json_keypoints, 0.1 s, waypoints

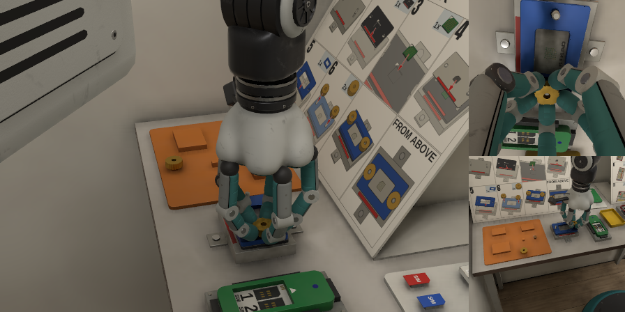R 448 -76 44, 0 0 -100, -24 -97 0, 19, tips 0 -17 146, 16 -6 147, 10 14 146, -10 14 146, -17 -6 146. Camera -45 -233 427, 81 31 -50, 36 -93 -1
{"arm": {"points": [448.1, -76.0, 163.8, 452.6, -56.7, 43.8, 443.1, -94.5, 43.7], "thumb": [0.0, -17.2, 145.6], "index": [16.4, -6.0, 146.8], "middle": [10.3, 14.3, 145.7], "ring": [-10.3, 14.4, 146.1], "little": [-16.6, -5.6, 146.1]}}

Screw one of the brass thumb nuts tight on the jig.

{"arm": {"points": [448.1, -76.2, 164.5, 457.6, -67.9, 44.6, 438.2, -83.7, 44.5], "thumb": [0.0, -7.2, 140.4], "index": [-0.5, 1.0, 136.4], "middle": [1.6, 0.5, 136.2], "ring": [-0.5, -0.3, 136.3], "little": [0.0, 0.4, 136.4]}}
